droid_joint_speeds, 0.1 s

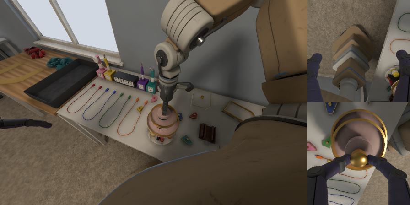R joints 129 27 -115 132 -64 21 47, 292 -202 244, 0 -1 -100, -82 58 0, 22, tips 0 -19 145, 0 19 146. L joints 140 33 -114 125 -70 36 -40, 309 229 321, 0 0 -100, 76 -65 0, 126, tips 0 75 146, 0 -74 147. Torso joints 529. Base. Head -29 52. Camera 85 -35 612, 54 -30 -79, -48 -88 0

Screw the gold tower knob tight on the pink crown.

[-0.07, 0.02, 0.06, -0.04, -0.07, 0.02, 2.09, 0.94, 0.000, 0.000, 0.000, 0.000, 0.000, 0.000, 0.00, 0.00, 0.00, 0.00, 0.00, 0.00, 0.00, 0.00, 0.000, 0.000, 0.000, 0.000, 0.000, 0.000, 0.001, 0.000, 0.000, 0.00, 0.00, 0.00]
